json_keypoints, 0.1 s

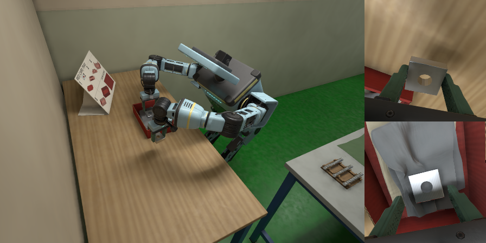R 508 -220 868, 0 0 -100, 99 -11 0, 71. L 615 89 918, 1 -15 -99, 100 9 0, 54. Base. Camera 998 805 1688, -46 -63 -63, -83 55 6
{"right": {"points": [507.3, -219.6, 988.2, 462.6, -214.6, 868.1, 552.6, -224.8, 868.3]}, "left": {"points": [613.2, 106.6, 1037.0, 651.6, 92.5, 918.4, 578.3, 85.7, 918.3]}, "base": [0.0, 0.0, 0.000]}

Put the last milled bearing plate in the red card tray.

{"right": {"points": [506.4, -221.5, 1005.7, 460.7, -215.6, 885.7, 552.4, -226.1, 885.8]}, "left": {"points": [606.3, 91.1, 1039.6, 639.4, 75.2, 921.0, 575.8, 71.0, 921.0]}}
